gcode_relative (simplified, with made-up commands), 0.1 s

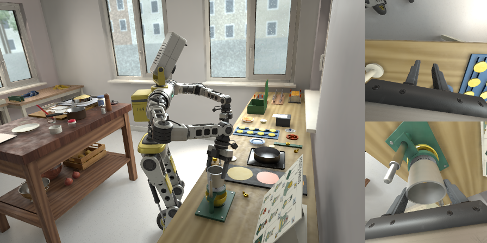R 348 -451 178, -23 -26 -94, 75 -66 0, 78. L 450 221 127, 0 0 -100, 52 86 0, 28. Base. Camera 315 -1454 807, -10 93 -35, 99 8 -6

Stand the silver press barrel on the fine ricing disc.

T1 G91 G1 X-0.3 Y-0.4 Z-2.0 A0.0 B0.0 C0.0 S68.1
